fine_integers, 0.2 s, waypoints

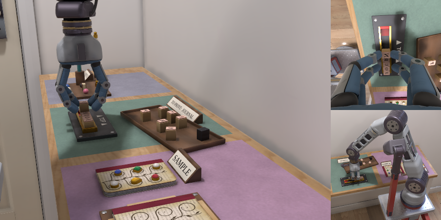R 574 346 53, 0 -1 -100, 100 -1 0, 16, tips 18 -15 146, 18 17 145, -18 21 147, -18 -21 147. Camera 487 -463 288, 31 90 -30, 95 -33 -1
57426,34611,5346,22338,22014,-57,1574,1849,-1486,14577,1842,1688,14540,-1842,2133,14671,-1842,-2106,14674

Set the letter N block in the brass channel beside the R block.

57516,34643,4888,22345,22043,-65,73,1850,-901,14339,1842,929,14329,-1842,2072,14676,-1842,-2055,14708
